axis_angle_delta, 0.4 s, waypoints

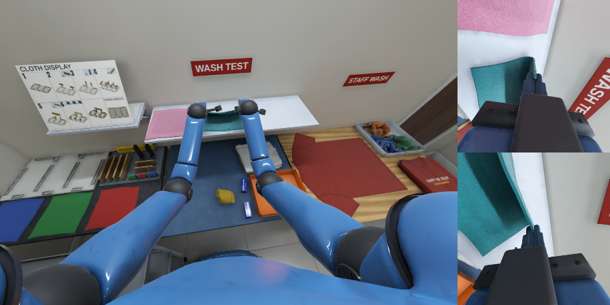R 808 -153 1239, 80 -3 -60, 60 -2 80, 3. L 807 57 1238, 80 -4 -60, 59 -4 80, 6. Base. Head -6 52. Camera 105 -8 1761, 61 -7 -79, -11 -99 0

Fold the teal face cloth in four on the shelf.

right position: -0.8 0.1 -0.7; rotation: -0.11 -0.99 0.00 2.0; gripper: 0.0
left position: -0.6 0.1 -0.7; rotation: -0.12 -0.99 0.00 2.1; gripper: 0.0
base: 0.0 0.0 0.0
head: 0.1 0.1
